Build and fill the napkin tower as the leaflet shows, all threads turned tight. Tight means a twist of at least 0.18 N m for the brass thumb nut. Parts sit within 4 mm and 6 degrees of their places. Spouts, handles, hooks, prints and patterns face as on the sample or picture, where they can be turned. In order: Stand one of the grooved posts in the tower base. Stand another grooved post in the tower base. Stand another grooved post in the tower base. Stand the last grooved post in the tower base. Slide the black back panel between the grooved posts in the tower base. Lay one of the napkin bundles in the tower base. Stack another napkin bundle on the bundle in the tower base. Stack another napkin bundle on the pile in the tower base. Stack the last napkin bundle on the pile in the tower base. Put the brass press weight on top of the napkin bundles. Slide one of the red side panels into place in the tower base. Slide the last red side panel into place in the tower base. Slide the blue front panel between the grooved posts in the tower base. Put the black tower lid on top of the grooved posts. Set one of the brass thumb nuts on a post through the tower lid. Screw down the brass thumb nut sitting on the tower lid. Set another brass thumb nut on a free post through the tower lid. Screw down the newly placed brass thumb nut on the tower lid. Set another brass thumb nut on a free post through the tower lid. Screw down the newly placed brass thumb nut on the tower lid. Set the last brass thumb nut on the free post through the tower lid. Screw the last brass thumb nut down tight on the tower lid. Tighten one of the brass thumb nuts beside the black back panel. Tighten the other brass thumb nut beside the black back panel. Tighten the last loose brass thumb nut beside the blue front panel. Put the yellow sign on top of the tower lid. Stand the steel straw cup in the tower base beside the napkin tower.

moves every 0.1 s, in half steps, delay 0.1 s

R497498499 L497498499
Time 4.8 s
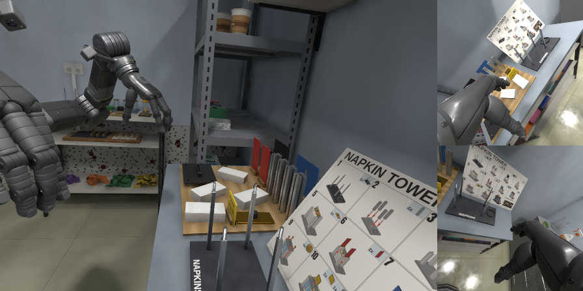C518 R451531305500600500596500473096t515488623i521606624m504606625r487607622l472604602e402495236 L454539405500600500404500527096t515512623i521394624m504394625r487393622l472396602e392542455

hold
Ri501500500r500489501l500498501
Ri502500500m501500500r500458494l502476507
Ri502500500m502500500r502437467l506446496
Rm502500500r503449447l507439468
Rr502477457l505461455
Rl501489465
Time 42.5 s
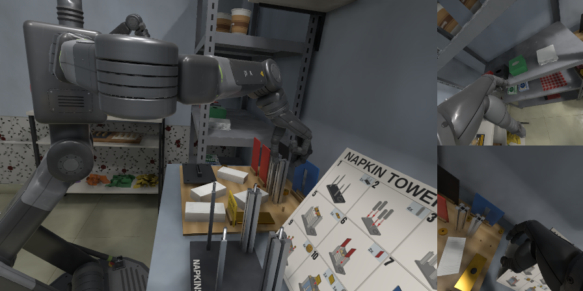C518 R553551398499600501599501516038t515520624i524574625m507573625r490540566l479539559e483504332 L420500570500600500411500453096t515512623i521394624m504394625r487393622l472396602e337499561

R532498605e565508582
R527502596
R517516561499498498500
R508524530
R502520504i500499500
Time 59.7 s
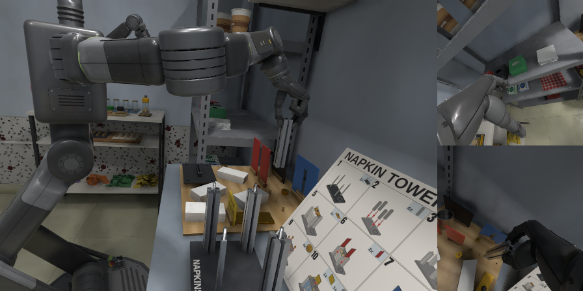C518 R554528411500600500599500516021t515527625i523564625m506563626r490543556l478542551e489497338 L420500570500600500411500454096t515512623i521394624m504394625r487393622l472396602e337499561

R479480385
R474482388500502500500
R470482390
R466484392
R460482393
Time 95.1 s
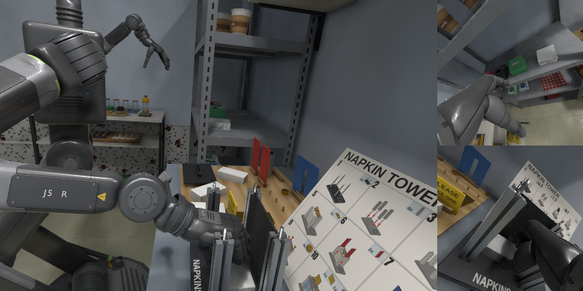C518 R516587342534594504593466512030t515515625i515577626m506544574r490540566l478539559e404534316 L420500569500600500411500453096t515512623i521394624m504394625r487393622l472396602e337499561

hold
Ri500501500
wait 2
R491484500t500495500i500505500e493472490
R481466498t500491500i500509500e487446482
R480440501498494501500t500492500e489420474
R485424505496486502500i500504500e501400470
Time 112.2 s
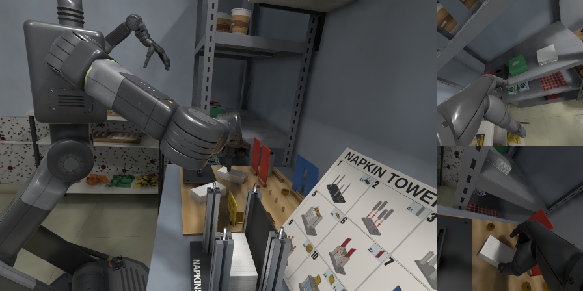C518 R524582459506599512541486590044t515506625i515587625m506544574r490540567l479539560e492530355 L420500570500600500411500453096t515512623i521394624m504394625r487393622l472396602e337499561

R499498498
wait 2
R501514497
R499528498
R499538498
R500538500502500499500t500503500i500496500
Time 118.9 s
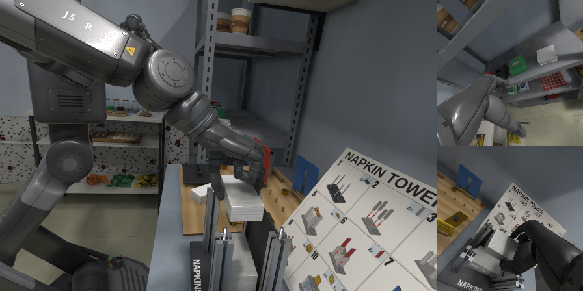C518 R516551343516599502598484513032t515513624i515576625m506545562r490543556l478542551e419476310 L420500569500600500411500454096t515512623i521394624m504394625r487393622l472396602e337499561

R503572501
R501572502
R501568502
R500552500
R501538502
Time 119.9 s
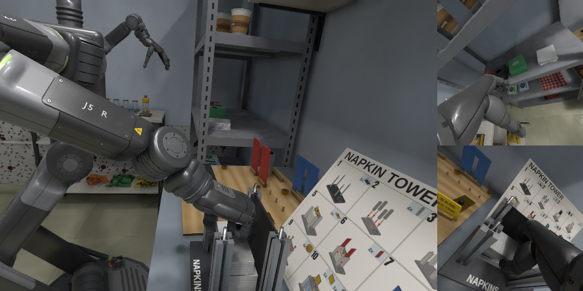C518 R516576342516599502598484513033t515513624i515577626m506545562r490543556l478542551e424494306 L420500569500600500411500454096t515512623i521394624m504394625r487393622l472396602e337499561

R501496502t499498500i500501500
Rt500498500i500502500
R501494502t500496500i500504500
R501492502502500495500t500497500
R500488500501500488500t500499500i500503500m500499503r500498502l500499502
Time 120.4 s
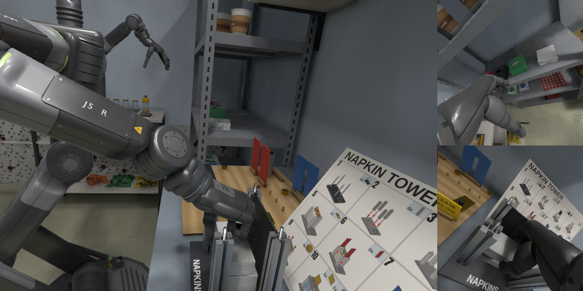C518 R516575343516599502598484513038t515510624i515580626m506545562r490543556l478542551e424494306 L420500569500600500411500454096t515512623i521394624m504394625r487393622l472396602e337499561

R497486499502500486500t500502500m500499506r500497504l501498503
R498486501502500486500t500503500i500497500m500499511r500497510l501497508
R500492500503500483500t500505500
R502498499502500481500t500502500i500499500
R502500499503500487500t501507500i501495500m500501500r500501500l500501500
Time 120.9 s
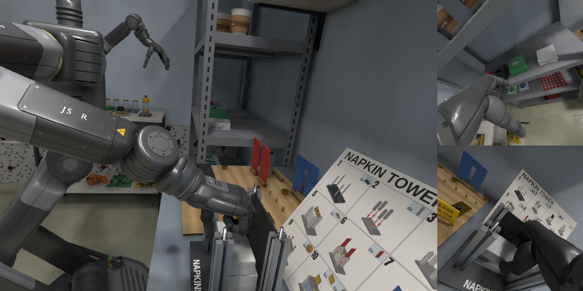C518 R516572342530595504594470513035t515512624i515580626m506543573r490540565l479539559e414503307 L420500569500600500411500454096t515512623i521394624m504394625r487393622l472396602e337499561

Rt500499500i500499500m500500501r500501500l500500501
Rt500504500i500495500m500500499l500501500
Rt500499500i500502500m500500501r500500501l500500501
Rt500501500i500502500
hold
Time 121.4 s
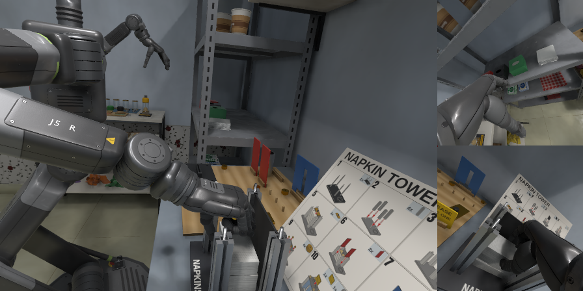C518 R516572342534594505593466513031t515515625i515578626m506544574r490541566l478539559e412505307 L420500569500600500411500453096t515512623i521394624m504394625r487393622l472396602e337499561

hold
R491484500t500495500i500505500
R481464498500502500500t500491500i500508500
R484434499499508503500
R495412503501514506500e491430504
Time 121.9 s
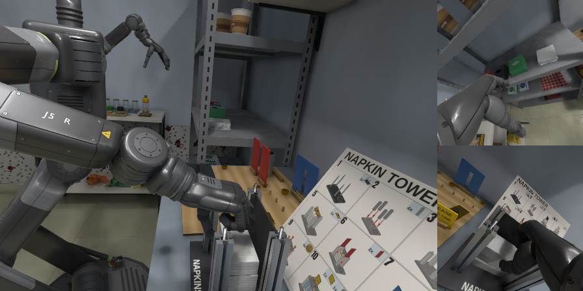C518 R514567342533594505593466511041t515509625i515585626m506544574r490540566l478539560e409499307 L420500569500600500411500454096t515512623i521394624m504394625r487393622l472396602e337499561

R504396509503520510500e503426505
R514400520505524511500
R527432549504528513500
R538474577504530513500
R543510595504530512500
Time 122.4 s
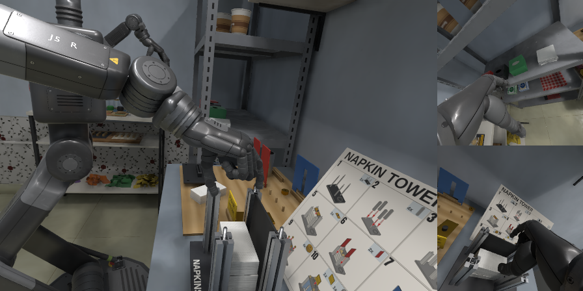C518 R515547346526597502596474494045t515506625i515587626m506544574r490540566l478539560e414488308 L420500570500600500411500454096t515512623i521394624m504394625r487393622l472396602e337499561

R543530599504528512500
R534542599504528512500
R525544599504528512500
R513546603504528512500
R502548604504528512500
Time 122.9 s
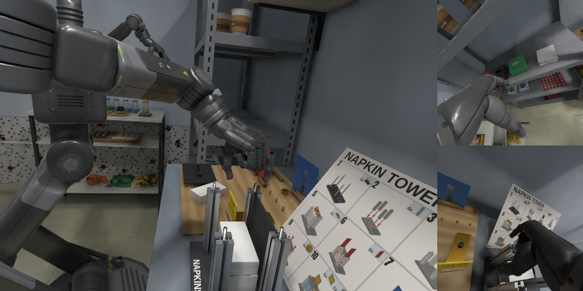C518 R524555374515599500593486466045t515506625i515587626m506544574r490540566l478539560e460500315 L420500569500600500411500454096t515512623i521394624m504394625r487393622l472396602e337499561

R488548602504528512500
R477546598504528512500
R467546596504528512500
R457544593504528512500e584542597
R448544588504526513500e569540600
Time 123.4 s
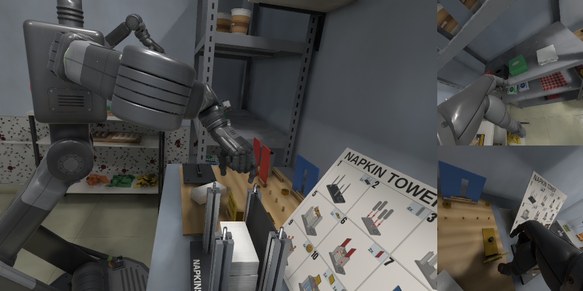C518 R518567400505600501583497444045t515506625i515587626m506544574r490540566l478539560e488511338 L420500570500600500411500453096t515512623i521394624m504394625r487393622l472396602e337499561

R444542586504526512500
R442540580504524512500e546538598
R443538570504522509500e538518590
R464536545504516507500e526500561
R483536520e512502532
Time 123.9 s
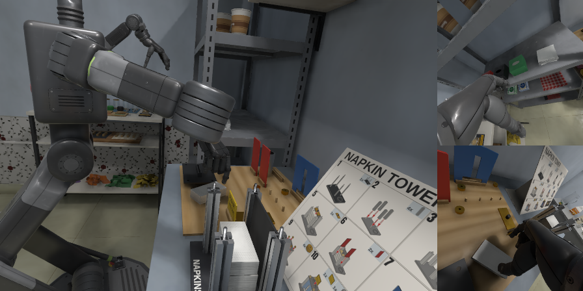C518 R503578420497600504569506428045t515506625i515587626m506544574r490540566l478539560e499518361 L420500570500600500411500453096t515512623i521394624m504394625r487393622l472396602e337499561

R496524502501504502500
hold
hold
hold
hold
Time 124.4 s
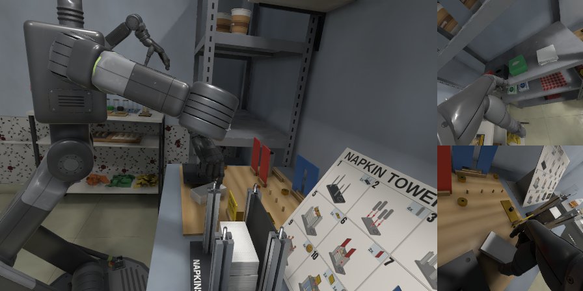C518 R502582421495600505567507426045t515506625i515587626m506544574r490540566l478539560e499519363 L420500570500600500411500454096t515512623i521394624m504394625r487393622l472396602e337499561

hold
hold
R501498497
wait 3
R504514498
R504528498
R502538499
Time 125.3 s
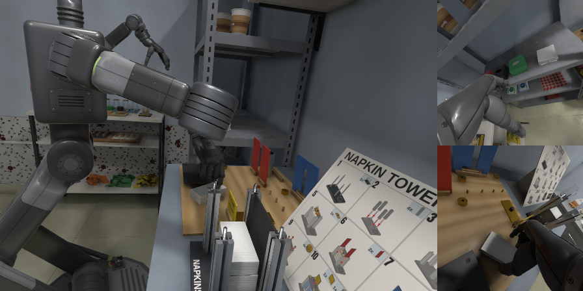C518 R503584421496600505567507426045t515506625i515587626m506544574r490540566l478539560e499519362 L420500570500600500411500453096t515512623i521394624m504394625r487393622l472396602e337499561

R501538497t500503500i500498500
R501532497t500505500i500496500
R501524497
R500512500t500504500i500496500
Rt500503500i500496500
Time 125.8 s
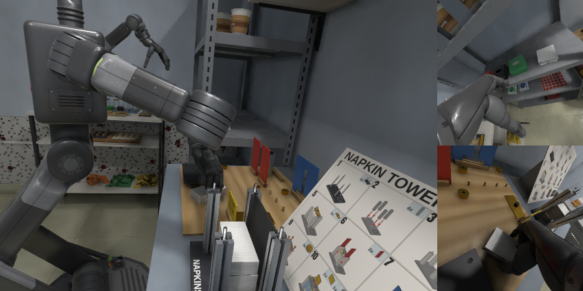C518 R503592421495600505567507426038t515510625i515583626m506544574r490540566l478539560e498523363 L420500570500600500411500454096t515512623i521394624m504394625r487393622l472396602e337499561

Rt500503500i500496500
Rt500503500i500495500
Rt500503500i500495500
Rt500501500i500498500
Rt500506499i500495499m500500498r500500498l501500499
Rt501510499i501491499m500500497r500500497l501500497
R501500497m500500497
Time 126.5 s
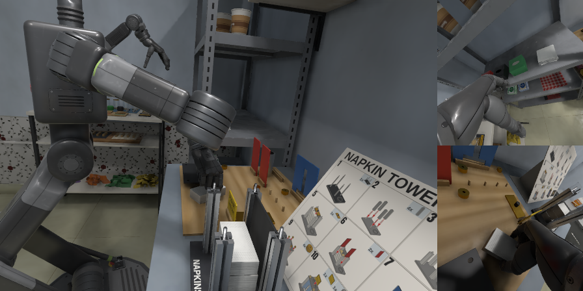C518 R503592421495600505567507426033t515513624i515578625m506544573r490540565l479539559e498523363 L420500570500600500411500454096t515512623i521394624m504394625r487393622l472396602e337499561

Rt501511499i501489499m500500497r500500497l501500497
Rm500500497r500500497l501500497
Rm500500497
Rm500500497r500500497l500500498
R501500497m500500497l500500498
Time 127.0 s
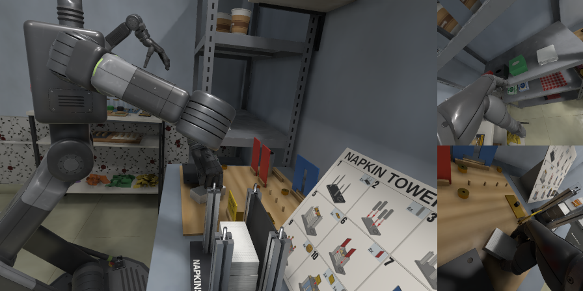C518 R503592421495600505567507426031t515514624i515577625m506544568r490540561l479539555e498523363 L420500570500600500411500453096t515512623i521394624m504394625r487393622l472396602e337499561

hold
Rm500500497r500501498l500501498
hold
R501490497
R501472497m500501498r499501498l500501499
R502450499503496501500e505470491
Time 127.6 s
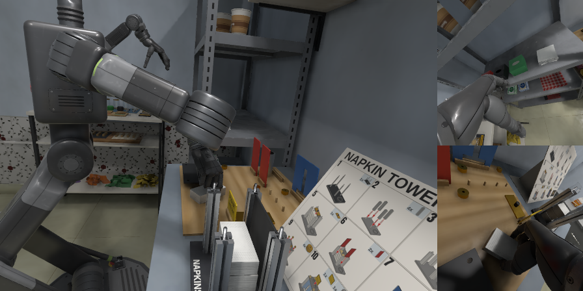C518 R503591421495600505567507426031t515514624i515577626m506544564r490541558l479540552e498523363 L420500570500600500411500454096t515512623i521394624m504394625r487393622l472396602e337499561

R500430500503490501500
R502412499500486500500r500502499l500501500
R503396496500482500500e507428483
R511394481500478500500e499404467
R524404459500474500500e478418437
